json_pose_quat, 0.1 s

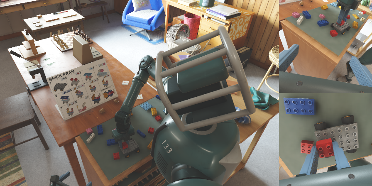R 316 -278 80, 1 1 -100, -83 -55 -1, 31. L 485 -21 149, -30 -84 -45, -94 34 0, 110. Base. Camera 169 450 1055, 6 -77 -64, -100 -7 -1
{"right": {"position": [0.316, -0.278, 0.080], "rotation": [0.005, -0.881, 0.472, -0.003], "gripper": 0.031}, "left": {"position": [0.485, -0.021, 0.149], "rotation": [0.430, 0.490, -0.696, 0.302], "gripper": 0.110}, "base": [0.000, 0.000, 0.000]}

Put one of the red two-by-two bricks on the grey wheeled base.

{"right": {"position": [0.317, -0.277, 0.076], "gripper": 0.021}}
